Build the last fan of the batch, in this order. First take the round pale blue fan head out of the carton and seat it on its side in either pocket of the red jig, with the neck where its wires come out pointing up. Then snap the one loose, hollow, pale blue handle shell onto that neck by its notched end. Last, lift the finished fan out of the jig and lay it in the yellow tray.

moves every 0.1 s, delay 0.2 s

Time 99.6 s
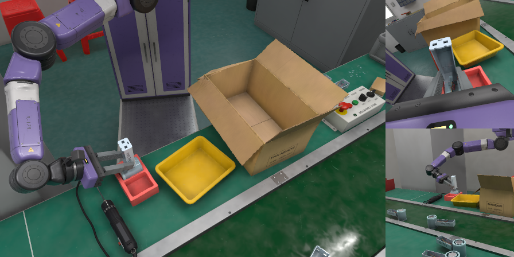C550 R455680372570548552554511417035e399607412

hold
R500499500503499504500
R500500500506498506500
R500502500505499504500
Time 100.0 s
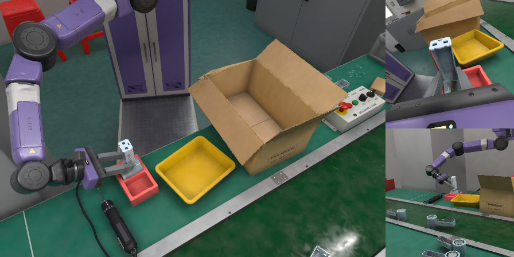C550 R455681372570549552554512417035e400608412

R499503501
R499502501
R499502500
R499502500
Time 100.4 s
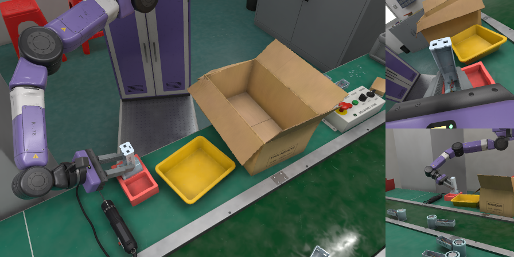C550 R455682372567549556554519418035e404609409

R499502501
R499501501
R500501501
hold
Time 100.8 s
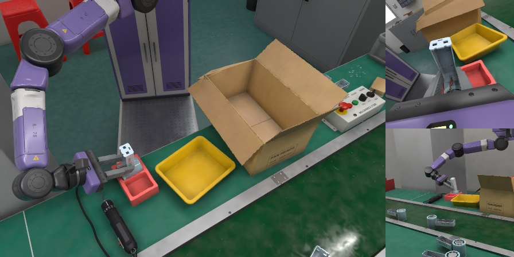C550 R454684372567549556555519418035e404611409

hold
hold
R500499500499499500500
R500500500
R500501501499500500500
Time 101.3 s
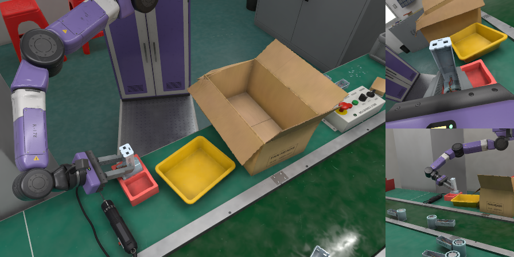C550 R454684372567549556555519418035e404611409

hold
R500501501
hold
hold
R500500501
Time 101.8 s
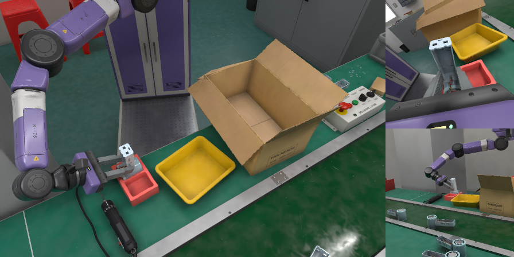C550 R454684372567549556555518419035e404611409

hold
R500499501
hold
R501498501
hold
R500498501
hold
R500497500
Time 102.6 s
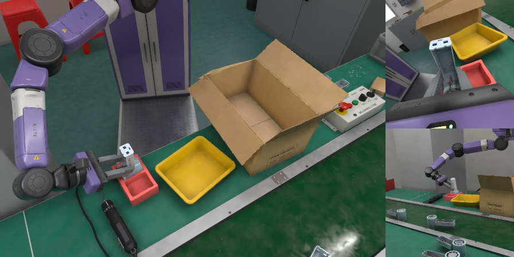C550 R454684372566550556555518418035e404611409

hold
R500497501
hold
hold
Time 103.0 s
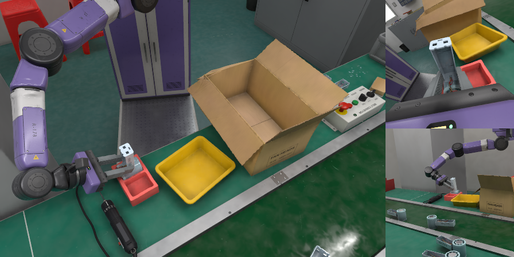C550 R454684372566550556555518419035e404610409

hold
hold
R501499500
hold
R500500501
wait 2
